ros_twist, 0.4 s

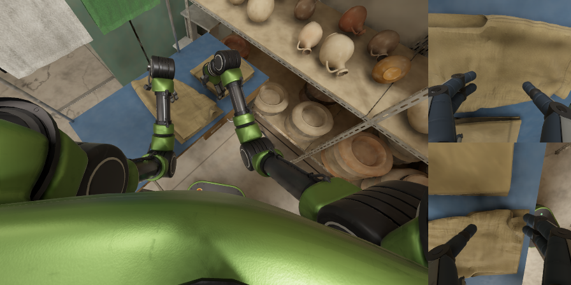R 596 101 901, 1 1 -100, -53 -85 -1, 79, tips 0 -49 146, 12 48 147, -12 47 147. L 552 315 902, 6 2 -100, 64 77 5, 79, tips 0 49 146, 12 -48 146, -12 -48 147. Base. Camera 89 10 1549, 35 6 -94, 16 -99 0

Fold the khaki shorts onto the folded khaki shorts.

right_twist: {linear: {x: 0.012, y: 0.016, z: -0.006}, angular: {x: 0.00, y: 0.01, z: -0.31}}
right_gripper: {position: 0.080}
right_thumb: {thumb_x: 0.000, thumb_y: 0.000, thumb_z: 0.000}
right_index: {index_x: 0.000, index_y: 0.000, index_z: 0.000}
right_middle: {middle_x: 0.000, middle_y: 0.000, middle_z: 0.000}
left_twist: {linear: {x: -0.101, y: -0.054, z: -0.006}, angular: {x: -0.02, y: 0.09, z: -0.39}}
left_gripper: {position: 0.080}
left_thumb: {thumb_x: 0.000, thumb_y: 0.000, thumb_z: 0.000}
left_index: {index_x: 0.000, index_y: 0.000, index_z: 0.000}
left_middle: {middle_x: 0.000, middle_y: 0.000, middle_z: 0.000}
cmd_vel: {linear: {x: 0.000, y: 0.000}, angular: {z: 0.000}}
